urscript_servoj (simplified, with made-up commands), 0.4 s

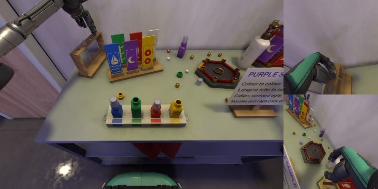R joints 80 65 -22 64 82 -98 -37, 538 -526 1050, -1 1 -100, 87 49 0, 38, tips 15 20 124, 23 73 125, 6 73 125, -10 40 66, -21 39 60. L joints 95 28 -67 51 49 -61 47, 791 249 952, 19 -11 -97, -93 -35 -14, 8, tips 15 -35 125, 24 -57 126, 7 -57 126, -10 -40 66, -21 -39 59. Torso joints 181. Base. Head 0 40. Camera 170 -1 1218, 61 0 -79, 0 -100 0
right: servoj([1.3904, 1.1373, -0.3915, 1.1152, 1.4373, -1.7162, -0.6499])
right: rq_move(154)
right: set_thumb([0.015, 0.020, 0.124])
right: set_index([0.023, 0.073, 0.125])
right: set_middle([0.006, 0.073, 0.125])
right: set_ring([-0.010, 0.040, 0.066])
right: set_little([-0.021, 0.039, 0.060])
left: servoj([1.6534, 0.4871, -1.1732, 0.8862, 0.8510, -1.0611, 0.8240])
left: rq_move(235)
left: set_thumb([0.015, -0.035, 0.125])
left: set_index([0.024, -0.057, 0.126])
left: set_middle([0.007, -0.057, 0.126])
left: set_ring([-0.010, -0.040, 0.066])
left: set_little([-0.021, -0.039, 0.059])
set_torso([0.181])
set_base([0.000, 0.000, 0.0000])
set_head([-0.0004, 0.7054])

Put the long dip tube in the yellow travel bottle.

right: servoj([1.3941, 1.1352, -0.3929, 1.1134, 1.4351, -1.7174, -0.6498])
right: rq_move(153)
right: set_index([0.023, 0.074, 0.125])
right: set_ring([-0.010, 0.039, 0.066])
right: set_little([-0.021, 0.039, 0.059])
left: servoj([1.6599, 0.4835, -1.1703, 0.8773, 0.8531, -1.0646, 0.8159])
left: rq_move(255)
left: set_thumb([0.015, -0.043, 0.123])
left: set_index([0.024, -0.054, 0.124])
left: set_middle([0.006, -0.052, 0.124])
left: set_little([-0.022, -0.039, 0.059])
